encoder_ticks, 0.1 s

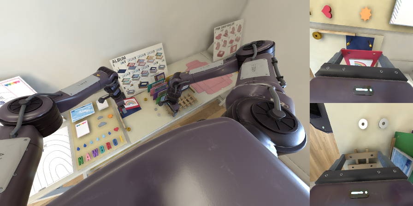R joints 85 65 -124 109 -53 -14 40, 367 -316 28, 0 0 -100, 100 -1 0, 99. L joints 82 -6 -112 48 -69 8 57, 548 -28 71, 0 0 -100, 100 0 0, 99. Torso joints 803. Base. Head -31 58. Camera 116 -38 699, 45 -27 -85, -51 -86 0
3015,2793,640,3287,1440,1891,2505,99,2982,1975,773,2589,1265,2140,2697,99,803,0,0,2048,1698,2707

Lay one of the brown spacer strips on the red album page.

3015,2793,640,3287,1440,1890,2505,88,2991,1982,780,2603,1257,2139,2702,90,803,0,0,2048,1698,2707
